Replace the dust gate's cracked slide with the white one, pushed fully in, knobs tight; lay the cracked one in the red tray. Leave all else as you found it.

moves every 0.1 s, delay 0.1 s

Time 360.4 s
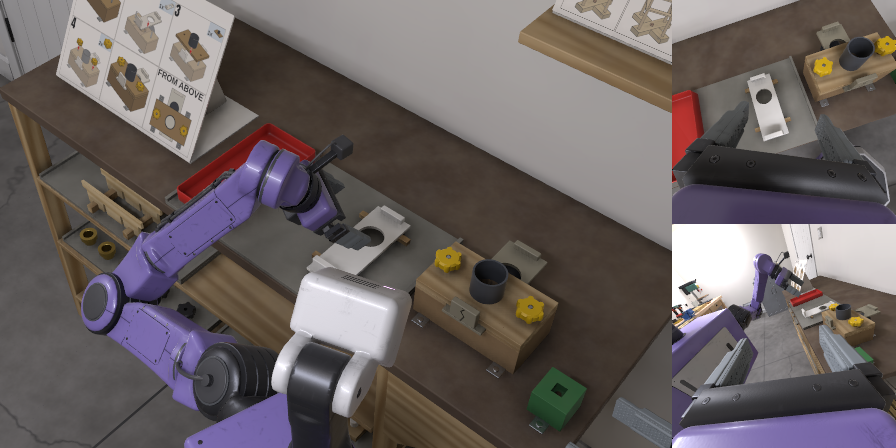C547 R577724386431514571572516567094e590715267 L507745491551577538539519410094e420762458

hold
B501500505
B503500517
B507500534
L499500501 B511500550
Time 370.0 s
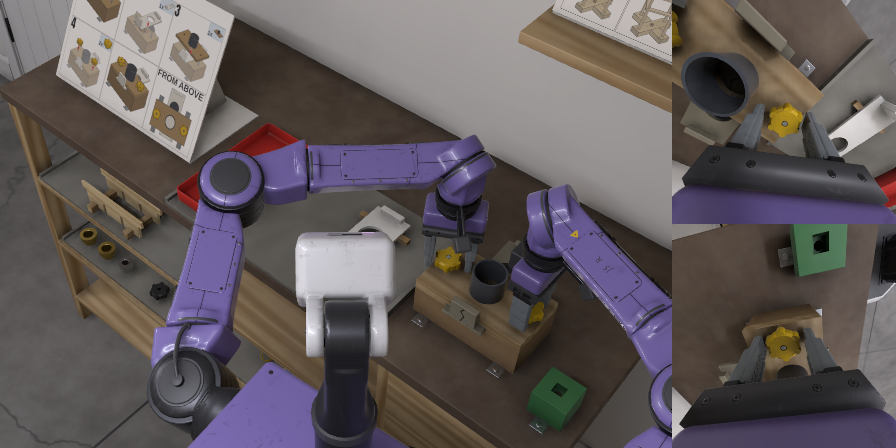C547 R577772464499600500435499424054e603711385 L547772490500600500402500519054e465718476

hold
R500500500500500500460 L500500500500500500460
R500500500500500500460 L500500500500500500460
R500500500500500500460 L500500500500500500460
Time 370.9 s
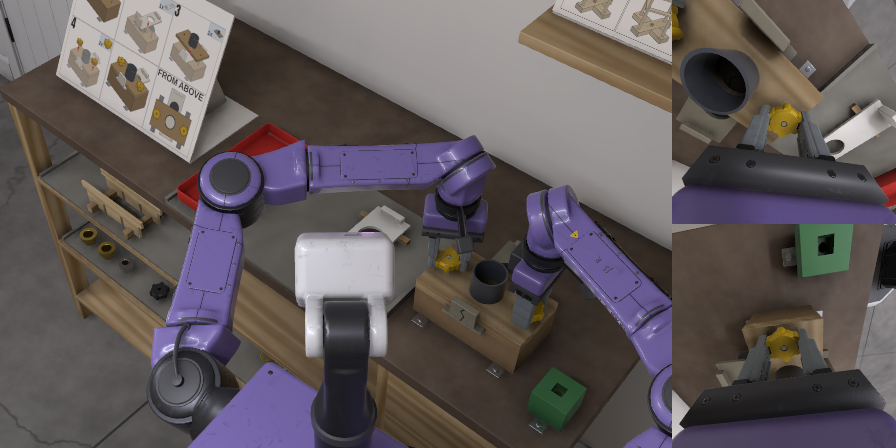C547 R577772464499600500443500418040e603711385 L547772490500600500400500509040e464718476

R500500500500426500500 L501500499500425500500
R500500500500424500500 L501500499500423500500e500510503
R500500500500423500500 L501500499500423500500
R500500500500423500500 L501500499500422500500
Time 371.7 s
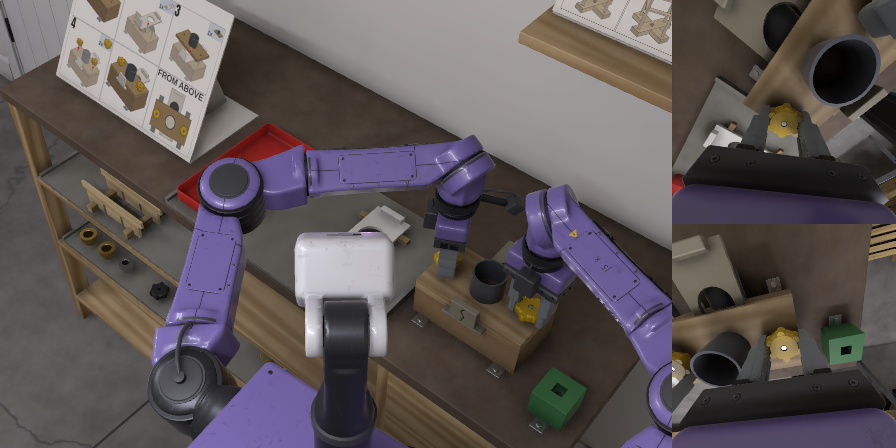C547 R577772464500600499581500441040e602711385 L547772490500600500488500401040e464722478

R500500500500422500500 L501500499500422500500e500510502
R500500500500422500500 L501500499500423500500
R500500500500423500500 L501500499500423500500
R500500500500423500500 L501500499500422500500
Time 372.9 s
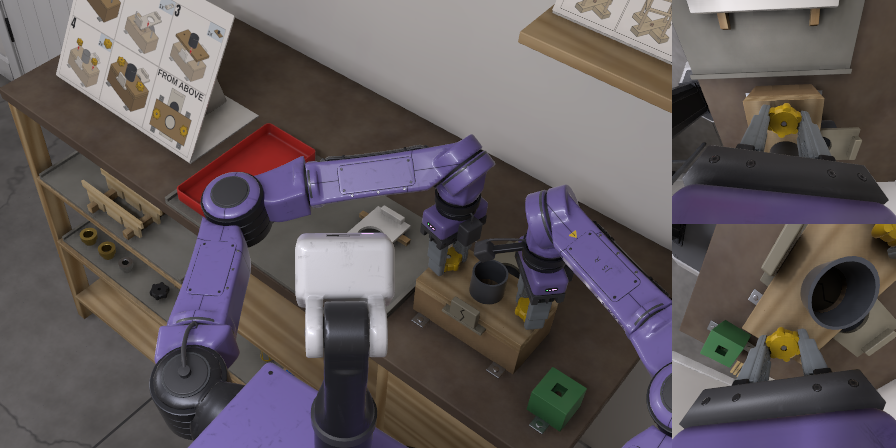C547 R577772464500600500477500597040e602710385 L547772490500600500573500568040e465732479

hold
hold
hold
hold
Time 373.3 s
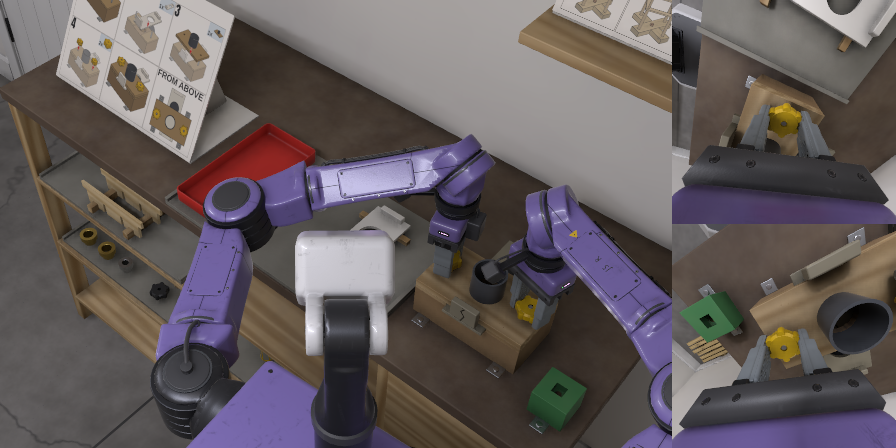C547 R577772465500600500442500582040e603710385 L547772490500600500543500590040e466734479

hold
R500500500500500500514 L501500499500499500514
hold
hold
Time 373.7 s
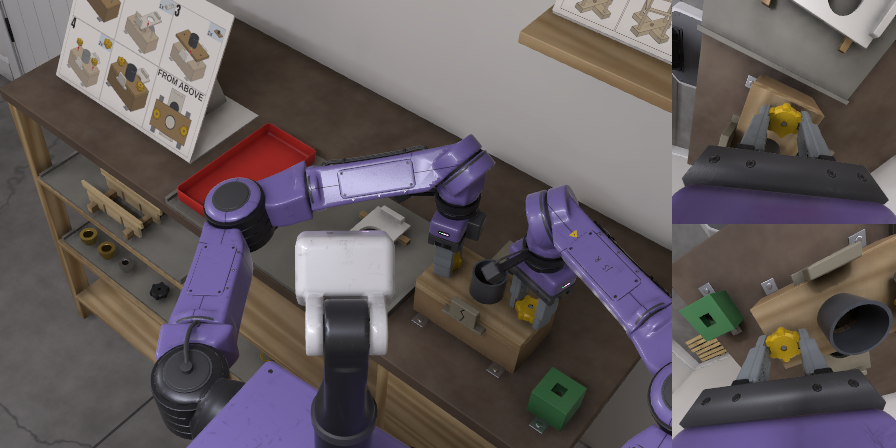C547 R577772465500600500442500581053e603710385 L547772490500600500542500591049e466734479

hold
R500499499500513500500 L499500500500513500500
R500499499500535500500 L499500500500535500500
R500499499500557500500 L500500500500557500500
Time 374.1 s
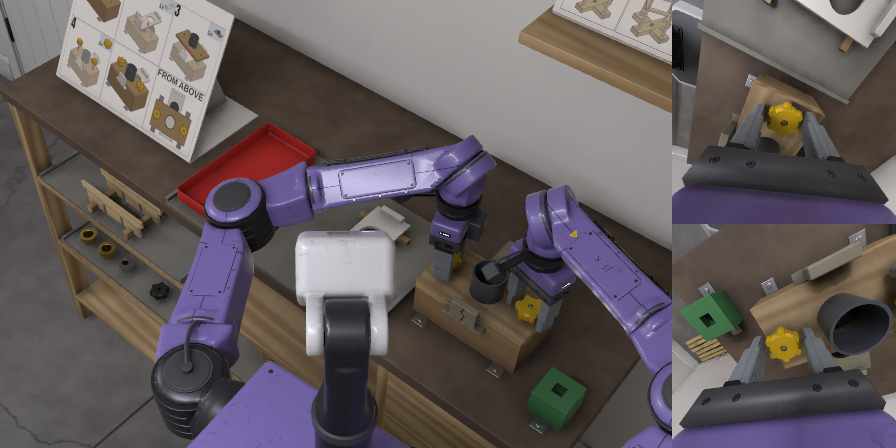C547 R577772464500600500446500584054e603710385 L547772490500600500546500589054e466734479

R500500500500571500500 L500499500500571500500
R500500500500577500500 L500499500500577500500
R500500500500579500500 L500499500500578500500
R500500500500579500500 L500500500500579500500
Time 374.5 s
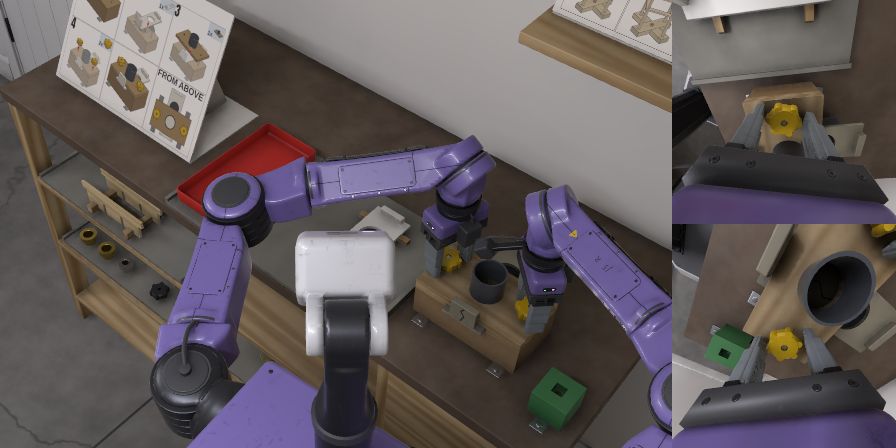C547 R577772464500600500504500600054e603710385 L547772490500600500589500546054e465731479

R500500500500579500500 L500500500500579500500
R500500500500579500500 L500500500500580500500
R500500500500580500500 L500500500500580500500
R500500500500580500500 L500499500500579500500e499492498
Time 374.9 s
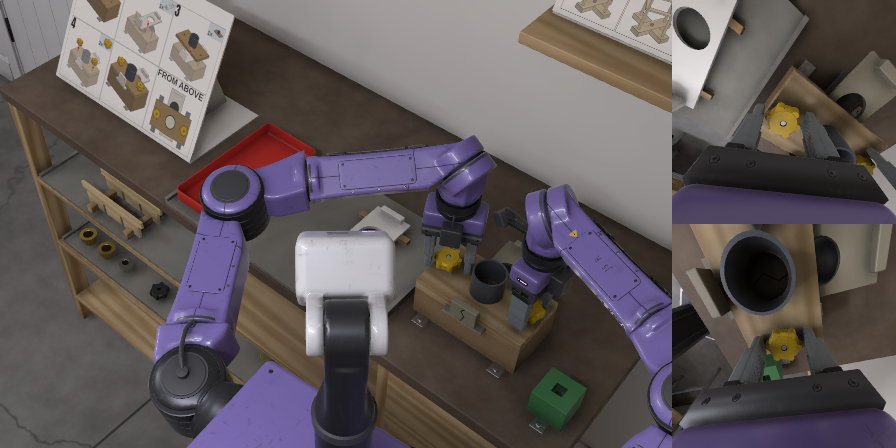C547 R577772464500600500583500556054e603711385 L547772490500600500590500455054e465726478

R500500500500580499500 L500499500500579500500
R500500500500579499500 L500499500500579500500
R500500500500579499500 L500500500499580500500
R499500500500579500500e499498499 L500500500499580500500
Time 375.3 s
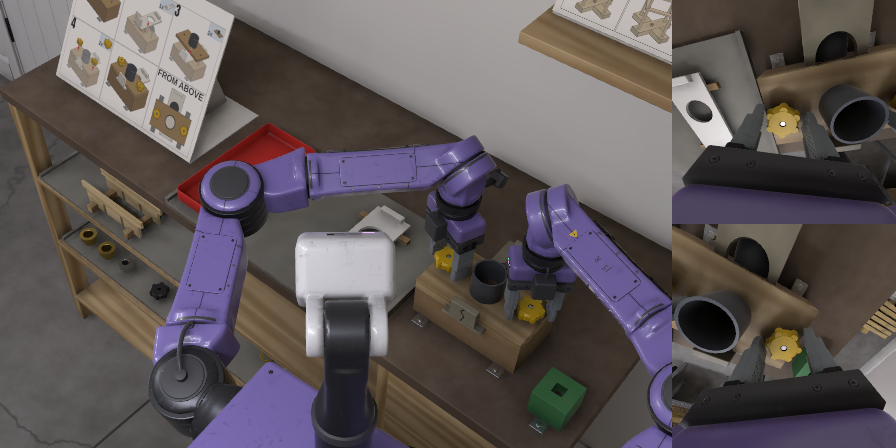C547 R577772464500600499599500486054e603711385 L547772490500600500537501407054e465724478

R499500499500580500500 L500500500499580500500
R500500499500580500500 L500499500500579499500
R500499499500580500500 L500500500500579499500
R500499500500580500500 L500500500500579500500
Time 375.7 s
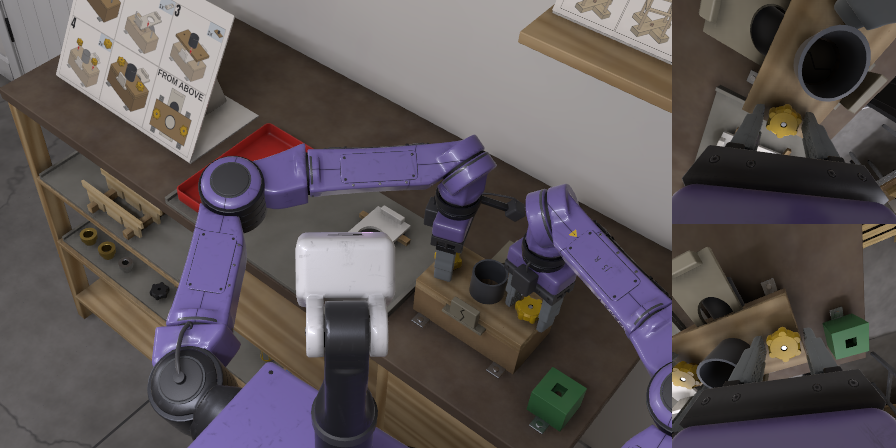C547 R577772464500600499547500412054e603711385 L547772490500600500446500416054e464720477

R500499500500579500500 L500500500500579500500
R500500500500567500500 L500500500500567500500
R500500500500545500500 L500499500500545500500
hold
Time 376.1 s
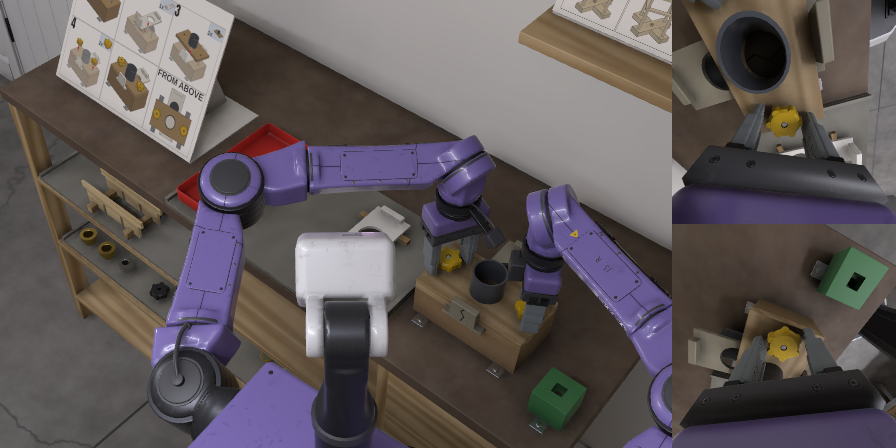C547 R577772464499600500477500403054e603711385 L547772490500600500404500471054e464719476

R500500500
R500500500500502500460 L500500500500502500460
R500500500500500500460 L500500500500501500460
R500500500500500500460 L500500500500500500460e500504501
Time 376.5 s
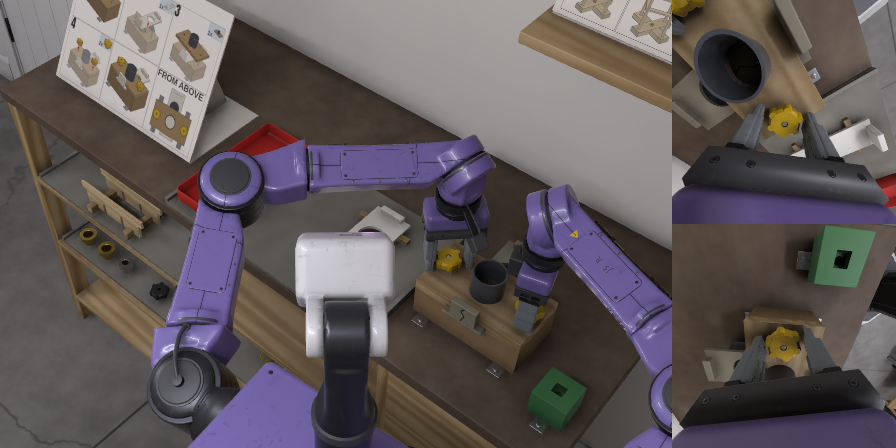C547 R577772464499600500458500409040e603711385 L547772490500600500400500491048e465718476

L501500500500500500490
R500500500500487500500 L501500500500487500490
R500500499500465500500 L501500500500465500490
R500500499500443500500 L501500500500443500500
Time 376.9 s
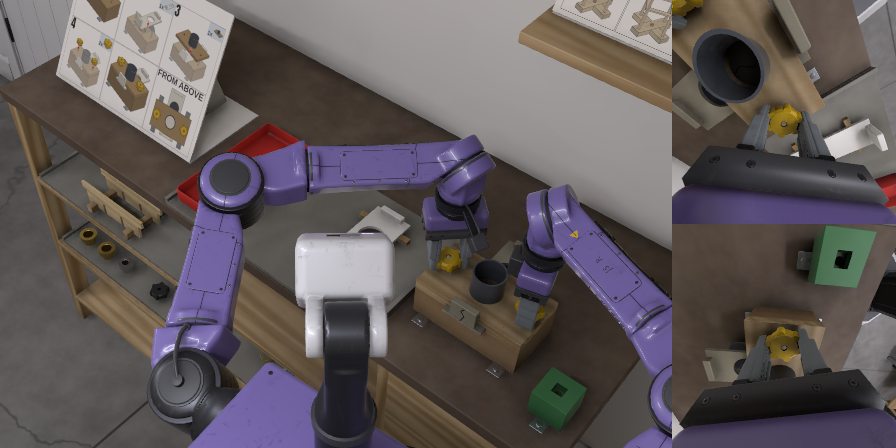C547 R577772464499600500460500408040e603711385 L547772490500600500401500490040e465719476

R500500499500429500500 L501500500500429500500
R500500500500424500500 L501500500500423500500
R500500500500421500500 L500500500500421500500
R500500500500421500500 L500500500500420500500e500510503
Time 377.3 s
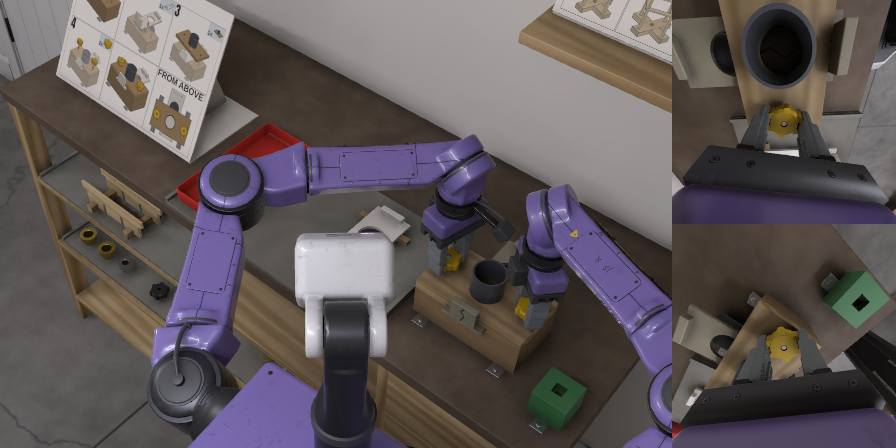C547 R577772464500600500532500405040e603711385 L547772490500600500433500426040e464720477

R500500500500420500500 L500500500500419500500
R500500500500420500500 L500500499500420500500
R500500500500420500500 L501500499500420500500
R500500500500421500500 L501500499500420500500
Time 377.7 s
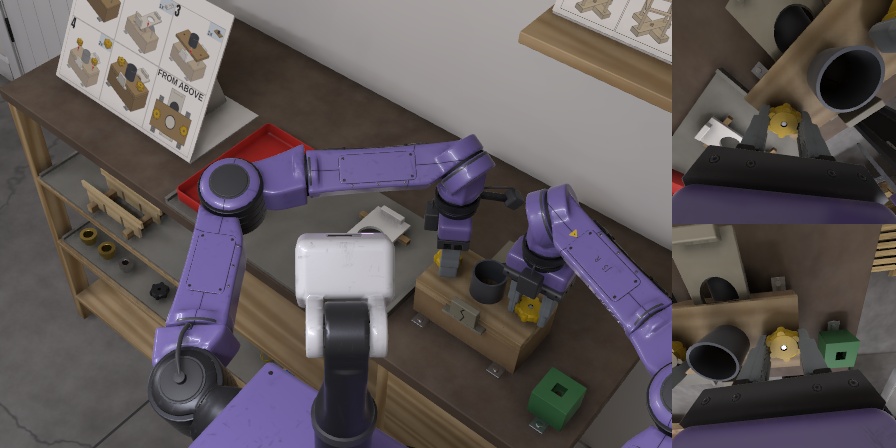C547 R577772464500600499587500451040e602711385 L547772490500600500501500400040e464723478

R500500500500421500500 L501500499500420500500
R500500500500421500500 L501500499500421500500e503512503
R500500500500420500500 L501500499500421500500
R500500500500420500500 L501500499500421500500
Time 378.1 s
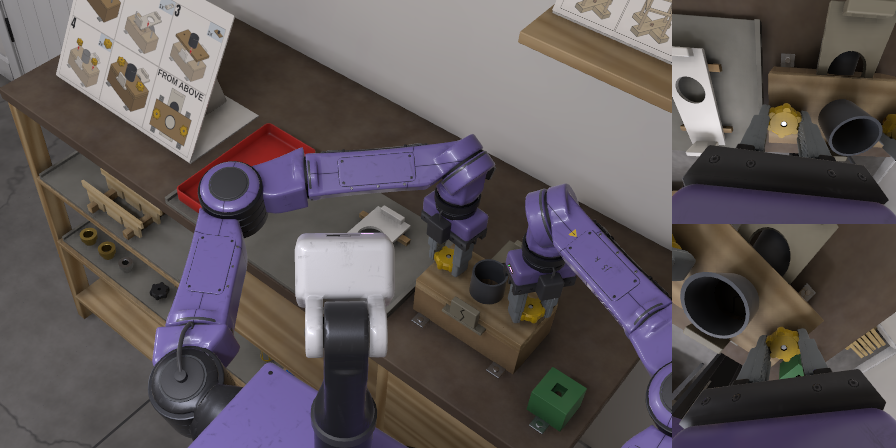C547 R577772464500600500595500532040e602711385 L547772490500600500575500434040e464725478

R500500500500420500500 L501500499500420500500
R500500500500420500500 L501500499500420500500
R499500500500420500500 L501500499500420500500
R499500500500420500500 L501500499500421500500
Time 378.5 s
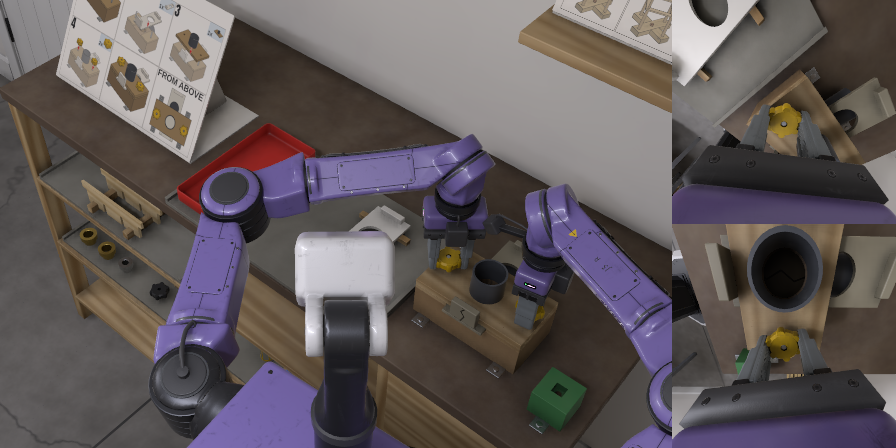C547 R577772464500600500530500596040e602710385 L547772490500600500598500522040e465730479

R499500500500420500500 L501500499500421500500
R499500500500433500500 L501500499499433500500
R499500500500455500500 L501500499499455500500
hold
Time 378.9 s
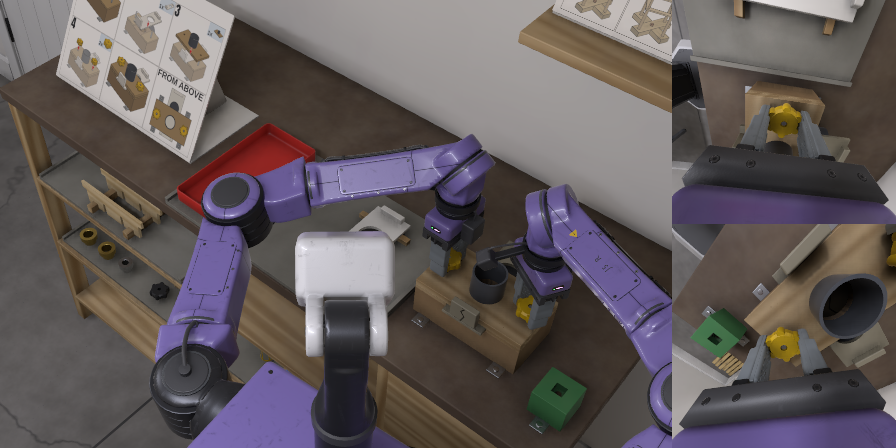C547 R577772465500600500459500591040e602710385 L547772490500600500560500580040e465732479

hold
hold
hold
hold
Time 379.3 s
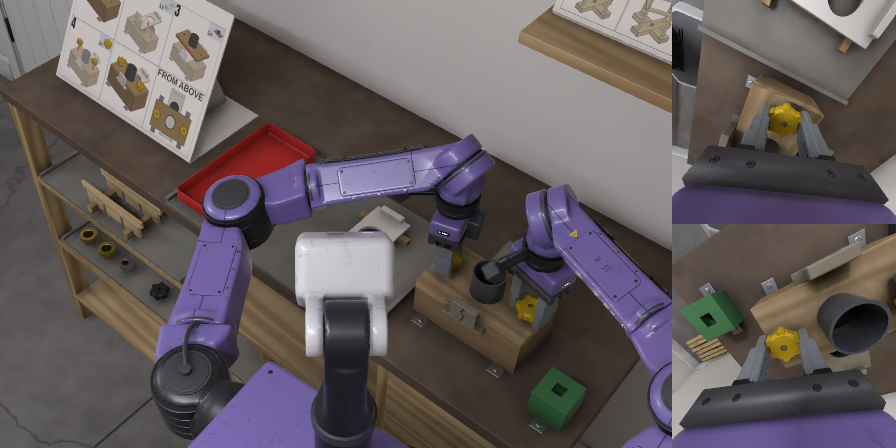C547 R577772465500600500442500581040e602710385 L547772490500600500542500591040e465733479

L500500500500500500500
hold
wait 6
R499500500500501500514 L500500500500500500514
hold
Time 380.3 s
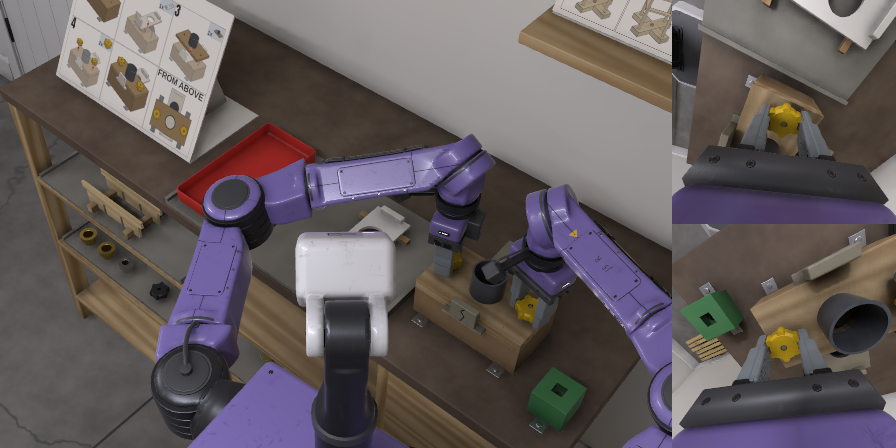C547 R577772465500600500442500581043e602710385 L547772490500600500542500591040e465733479

R500500500
R501500500500500500500
R501500499500505500500 L500500499500506500500
R500500500500525500500 L500500499500526500500
R500500500500548500500 L501500499500549500500
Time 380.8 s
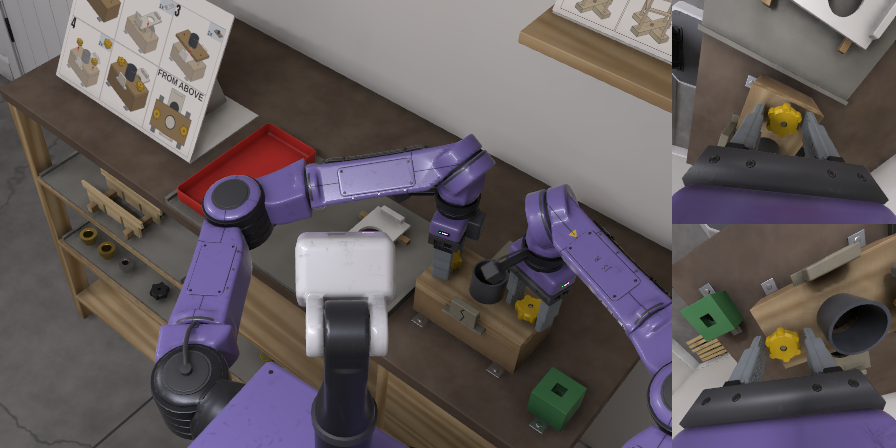C547 R577772465500600500443500582054e602710385 L547772490500600500542500591054e465733479

R500499500500566500500 L501499500500566500500
R500499500500575500500 L501499500500575500500
R500499500500578500500 L500499500500578500500
R500500500500579500500 L500500500500579500500
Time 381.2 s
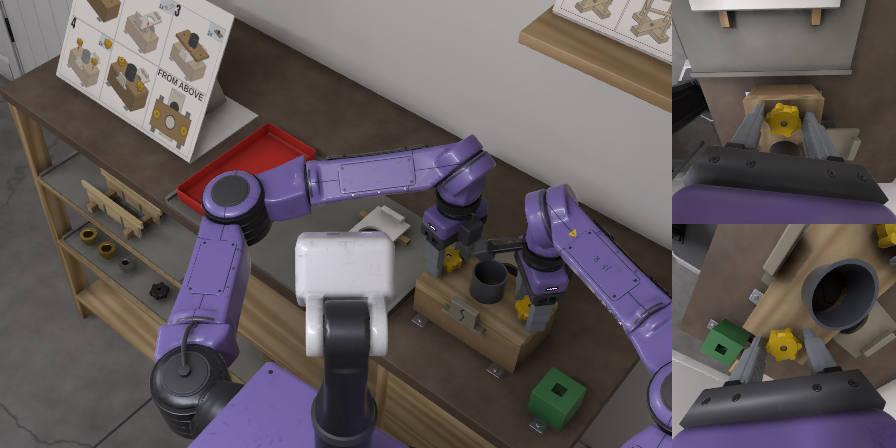C547 R577772465500600500495500600054e602710385 L547772490500600500585500553054e465730479

R500500499500580500500 L500500500500579500500
R500500499500580500500 L500500500500579500500
R500500499500580500500 L500499500500580500500
R500500500500579499500 L500499500500580500500e498492498
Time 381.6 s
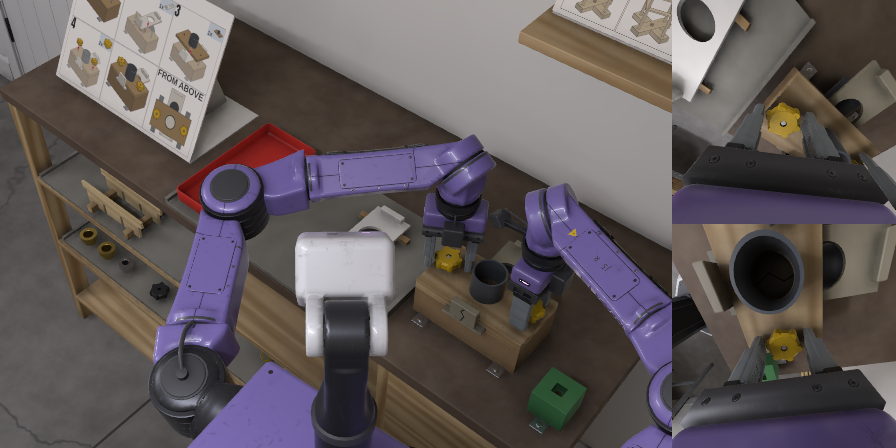C547 R577772464500600500571500570054e602711385 L547772490500600500596500473054e465726478

R500500500500579499500 L500500500500580500500
R500500500500579499500 L500500500500579500500
R500500500500580500500 L500500500500579500500
R500500500501580500500 L500500500500579500500
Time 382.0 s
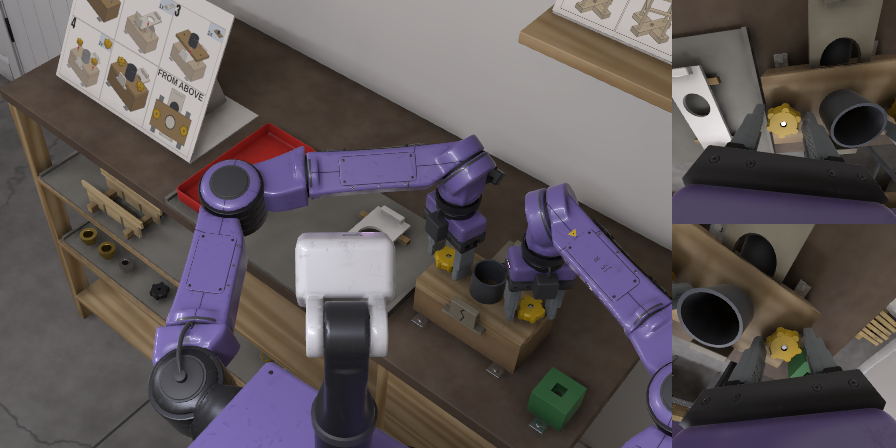C547 R577772464500600499600500495054e602711385 L547772490500600500544500410054e465723478

R500500500500580500500 L500499499499580500500
R499500500500579500500 L500500500499580500500
R499500500500579500500 L500499500500580500500
R499500500500579500500 L500500500500579500500e500496499
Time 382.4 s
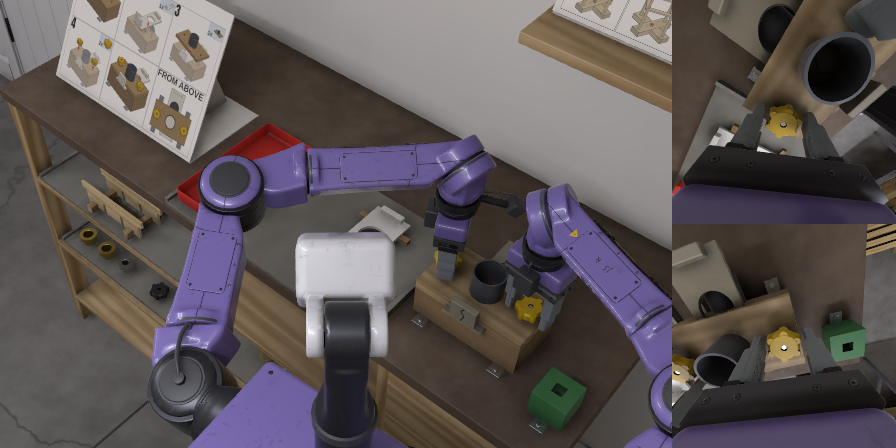C547 R577772464500600499563500422054e603712385 L547772490500600500463500407054e465720477

R500500499500580500500 L500500500500579500500
R501500499500575500500 L500500499500574500500
R501500500500554500500 L500500500500554500500
R500500500500531500500 L500499500500532500500
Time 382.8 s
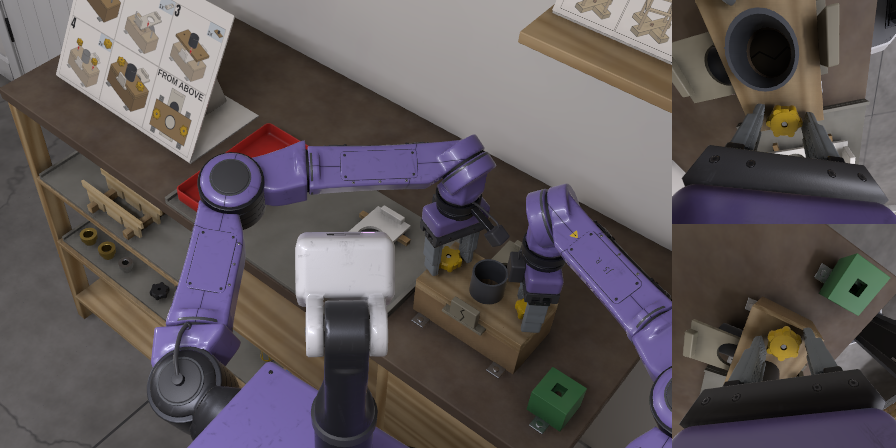C547 R577772464499600500485500401054e604712385 L547772490500600500407500464054e465719476

R500499500500513500500
R499499500500504500460 L499500500500504500460
R500500500500501500460 L500500500500501500460
R500500500500500500460 L500500500500500500460
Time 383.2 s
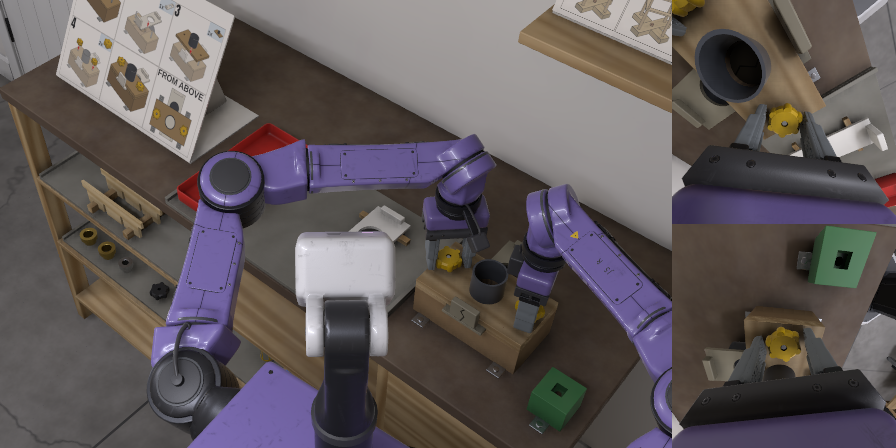C547 R577772464500600500459500409052e604713385 L547772490500600500400500491040e464718476

R500500500500500500490
R500500500500495500490 L500500500500494500500
R500500500500475500490 L500500500500474500500
R500500499500452500500 L500500500500452500500
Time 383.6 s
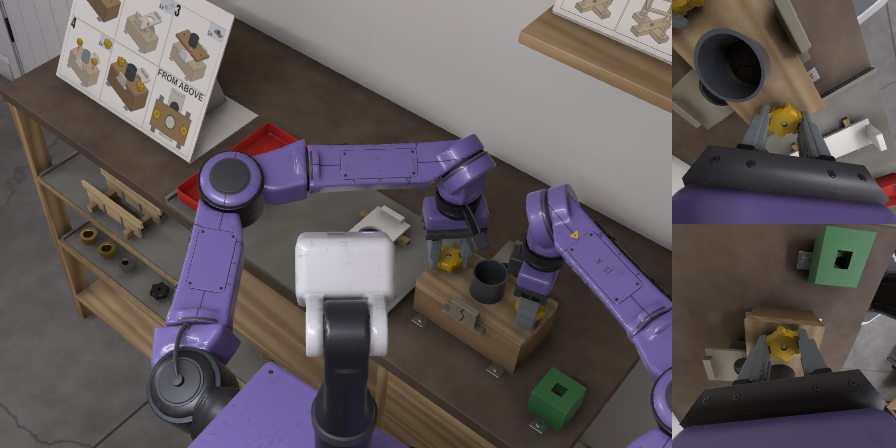C547 R577772465500600500460500408040e604713385 L547772490500600500401500489040e464718476

R500500499500433500500 L500500500500434500500
R500500500500425500500 L500500500500425500500
R500500500500422500500 L500500500500422500500
R500500500500421500500 L500500500500421500500
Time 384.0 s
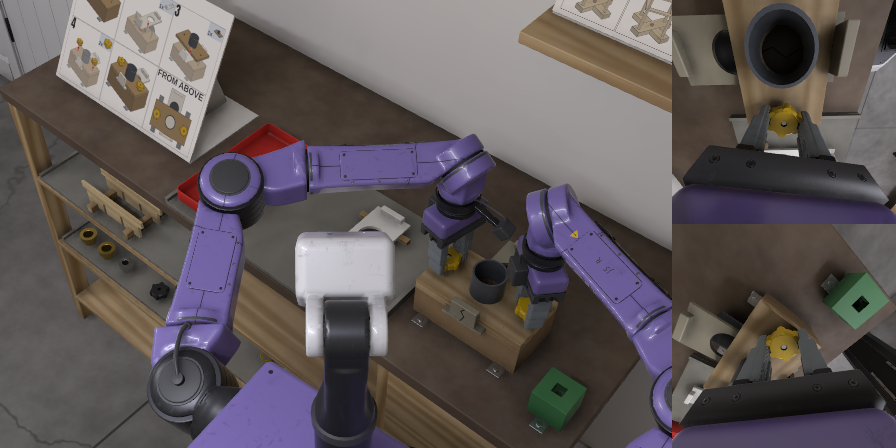C547 R577772464500600500524500403040e603712385 L547772490500600500428500431040e464719477

R500500500500420500500 L500500500500420500500e500510503
R500500500500420500500 L500500500500420500500
R500500500500420500500 L500500500500420500500
R500500500500421500500 L500500499500420500500
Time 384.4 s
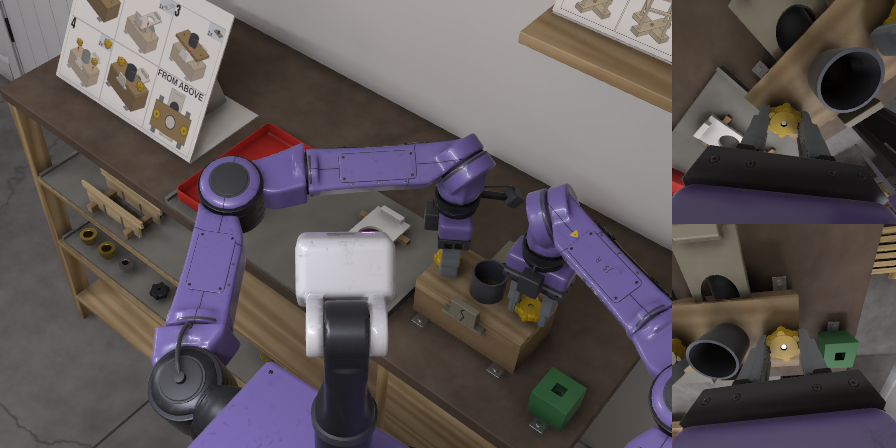C547 R577772464500600500588500453040e603712385 L547772490500600500503500400040e464721477

R500500500500421500500 L500500499500421500500
R500500500500420500500 L500500499500421500500
R500500501500420500500 L500500499500421500500e502513503
R499500501500420500500 L500500499500420500500
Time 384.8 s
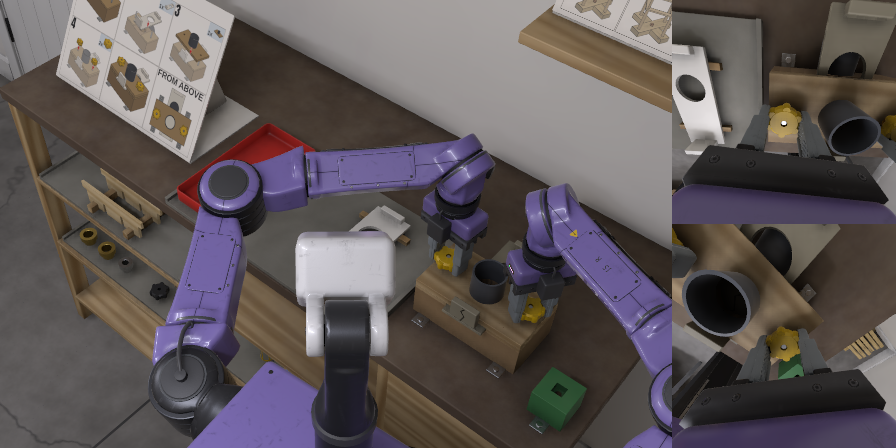C547 R577772464500600500590500544040e603711385 L547772490500600500582500443040e464725478

R499500501500420500500 L500500499500420500500
R499500500500420500500 L500500499500420500500
R499500500500420500500 L500500499500421500500
R499500500500420500500 L501500499500421500500
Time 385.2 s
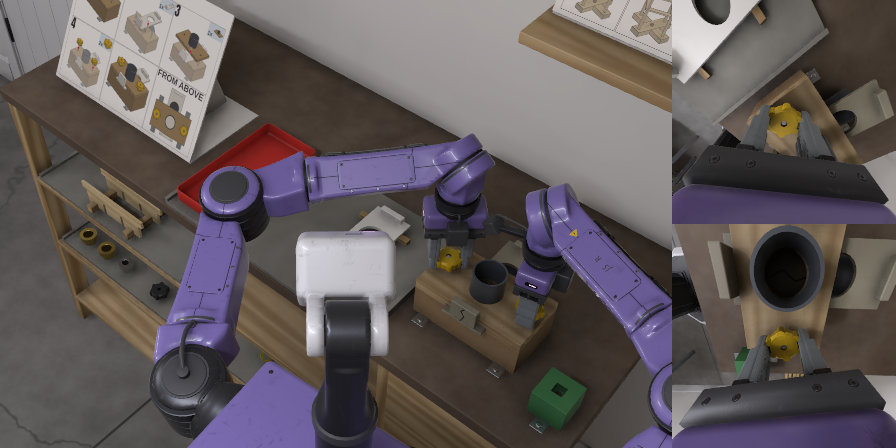C547 R577772464500600500537500593040e603711385 L547772490500600500599500514040e464728479

R499500500500421500500 L501500499500421500500
R499500500500426500500 L501500499499426500500
R499500500500446500500 L500500499499446500500
L500500499500468500500
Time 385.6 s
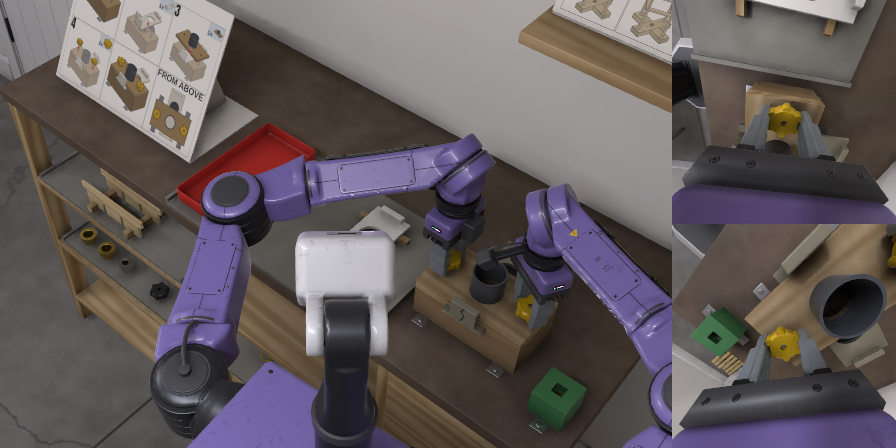C547 R577772465500600500452500588040e603710385 L547772490500600500553500585040e465732479

hold
hold
R499500500500498500500
hold
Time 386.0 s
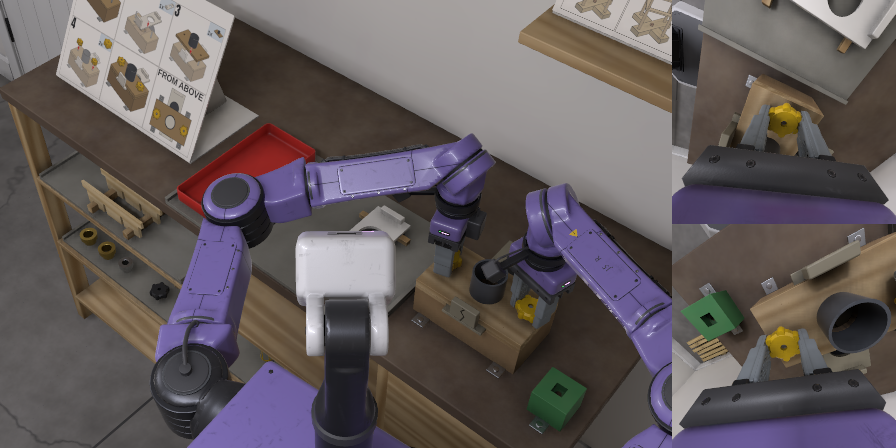C547 R577772465500600500442500582040e603710385 L547772490500600501542499591040e465732479

hold
hold
R499500500500501500514 L501500499499501500514
hold
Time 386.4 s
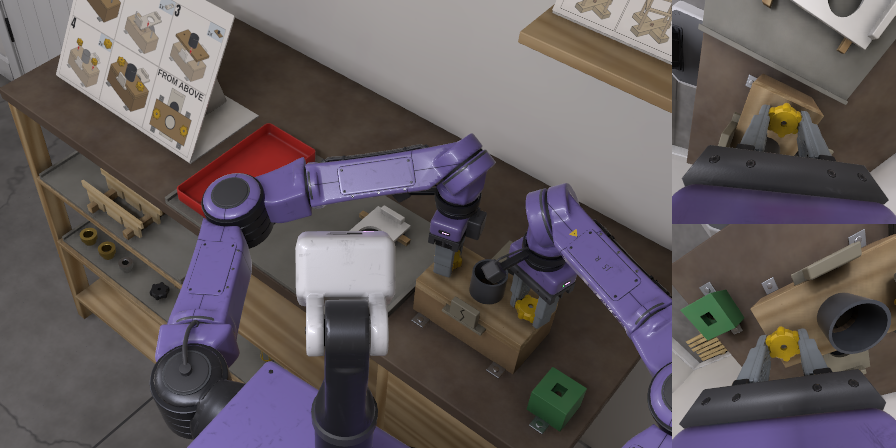C547 R577772465500600500442500581052e603710385 L547772490500600500542500591054e465732479

hold
L500500501500500500500
R500500499500505500500 L500500500500505500500
R500500499500525500500 L500500500500525500500
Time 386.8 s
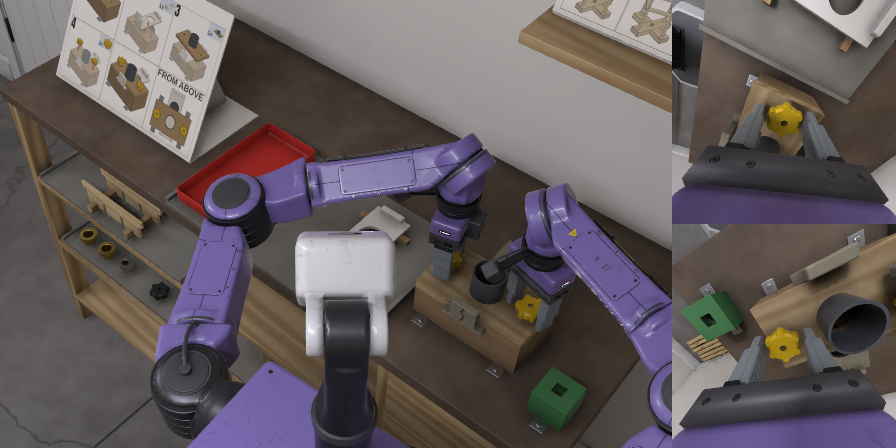C547 R577772465500600500442500582054e602710385 L547772490500600500542500591054e466732479

R500500499500548500500 L500500500500548500500
R500499500500566500500 L499500500500566500500
R500499500500575500500 L499500500500575500500
R500500500501578500500 L500499500500578500500
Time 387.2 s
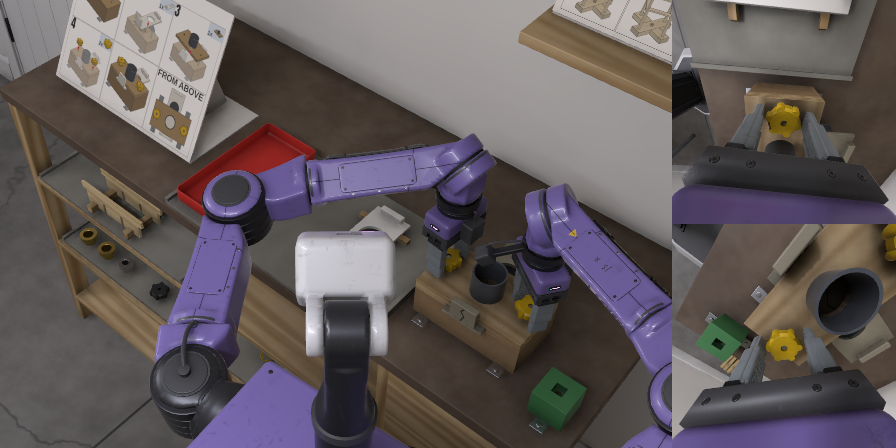C547 R577772464500600500485500599054e603711385 L547772490500600500579500562054e465730479

R500500500501579500500 L500499500500579499500
R500500500501580500500 L500499500500580499500e499493499
R500500500500580500500 L500500500500580499500
R500500500500580500500 L500500500500580500500
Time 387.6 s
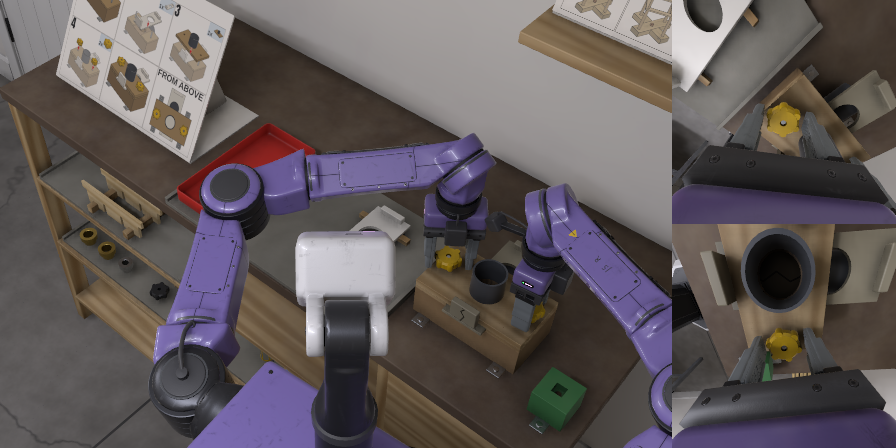C547 R577772464500600500571500570054e603711385 L547772490500600500596500473054e465726478

R500500500500579500500e498498500 L500500500500579500500
R500500500500579500500 L500499500500579500500
R500499499500579500500 L500500499500579500500
R500499499500580500500 L500500500500579499500
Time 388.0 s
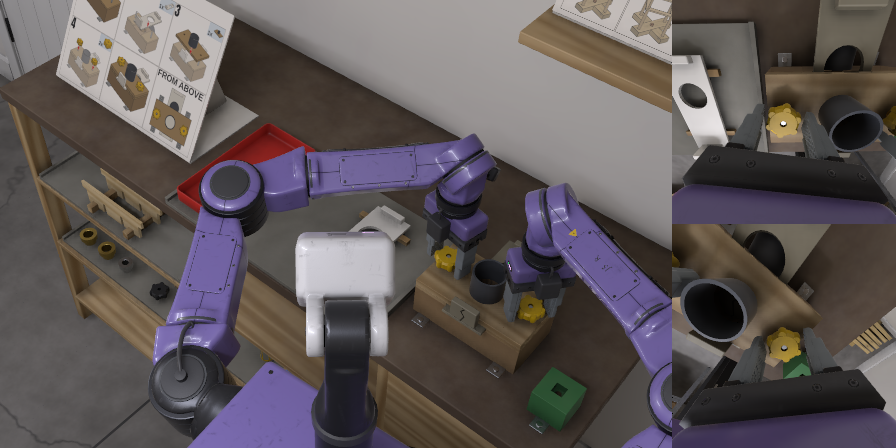C547 R577772464500600500600500494054e602711385 L547772490500600500545500411054e465723478

R500500500500580500500 L500500500500580499500
R500500500500580500500 L500500500500580500500
R500500500500579500500 L500500500500580500500
R500500500500579500500 L500499500500579500500
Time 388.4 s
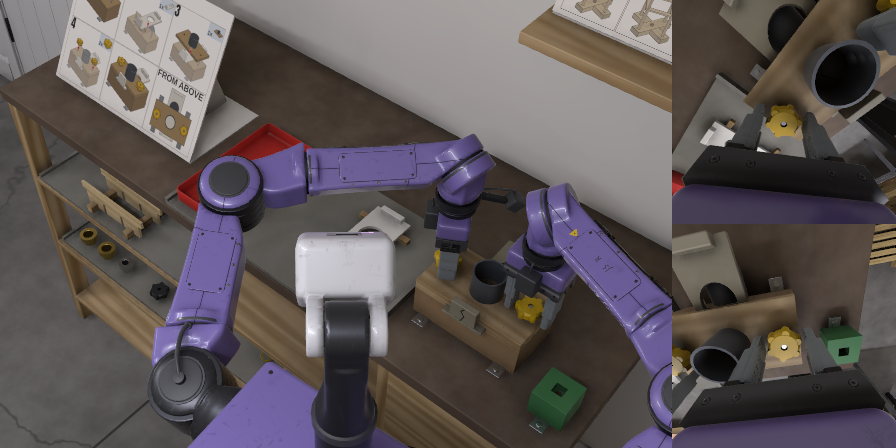C547 R577772464500600500570500429054e603711385 L547772490500600500473500404054e464721477

R500500500500579500500 L500499500500579500500
R500500500500580500500 L500499500500579500500
R500500500500574500500 L500500500500574500500e500496499
R500500500500554500500 L500500500500554500500
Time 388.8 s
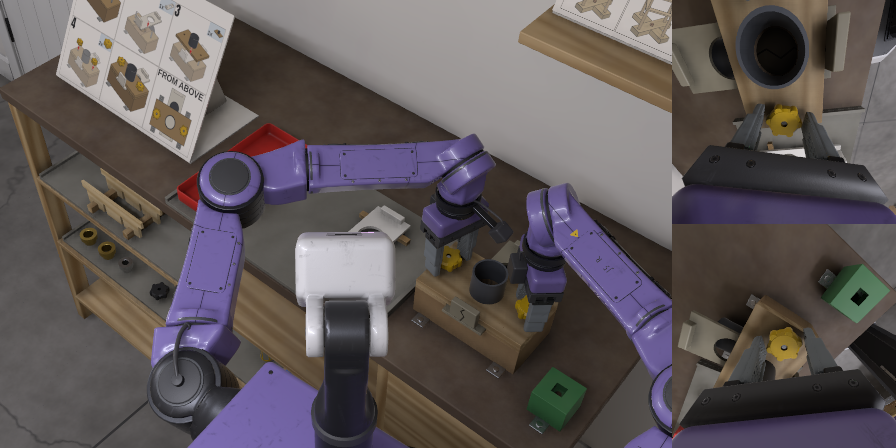C547 R577772465500600500494500400054e603712385 L547771490500600500411500455054e464718476

R500500500500531500500 L500500500500532500500
hold
R500500500500504500460 L500500499500504500460
R500500499500501500460 L500500499500501500460
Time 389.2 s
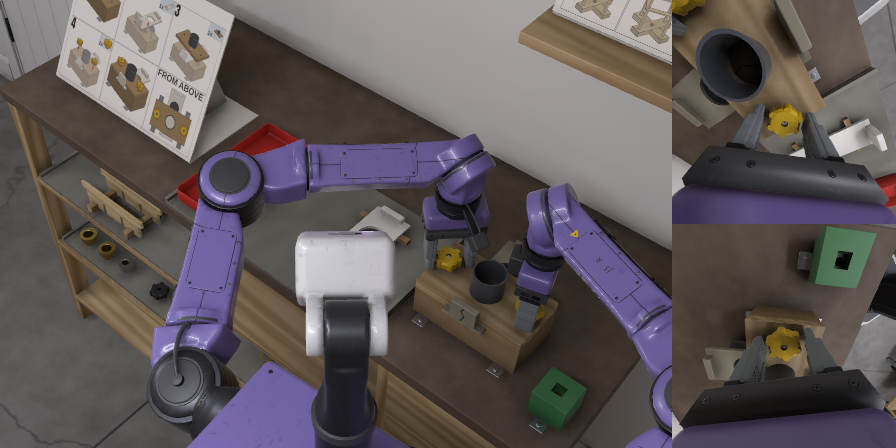C547 R577772465500600500459500409054e603712385 L547772490500600500400500491054e464718476

R500500499500501500460 L500500499500500500460
R500500500500500500490 L500500499500500500490
R500500500500495500490 L500500499500495500490
R500500500500474500490 L500500499500474500490
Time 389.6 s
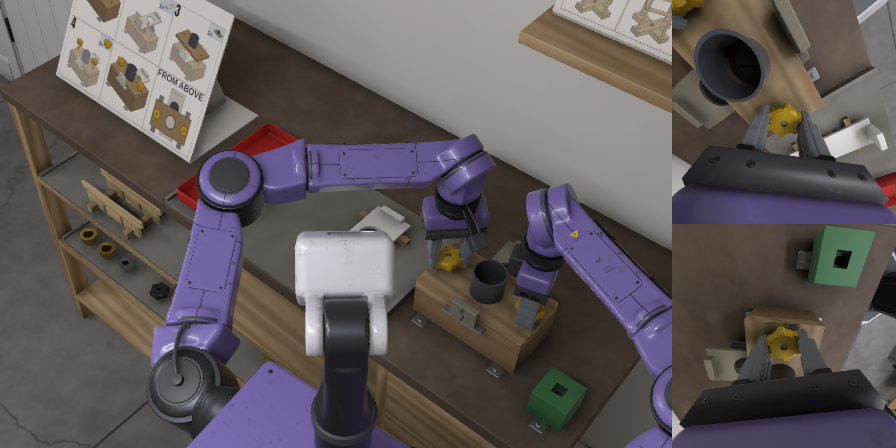C547 R577772465500600500458500409040e603712385 L547772490500600500400500491040e464718476

R500500500500452500500 L500500499499452500500
R500500499500434500500 L500500499500433500500
R500500500500425500500 L500500499500424500500
R500500500500422500500 L500500499500421500500
